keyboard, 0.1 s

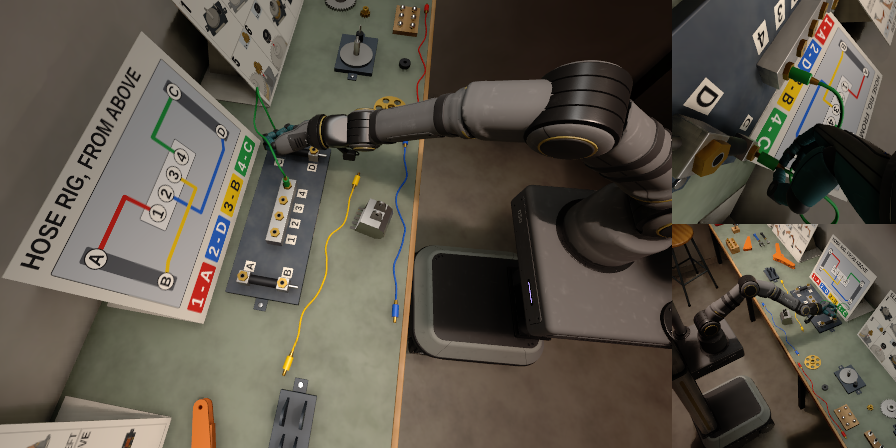R -123 581 451, -53 45 72, -81 0 -59, 0, tips 15 29 90, 16 46 92, 6 37 63. Base. Camera 1476, 1 92 38, 100 -1 0

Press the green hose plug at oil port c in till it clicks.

> thumb 0 -4 -1 index 0 3 0
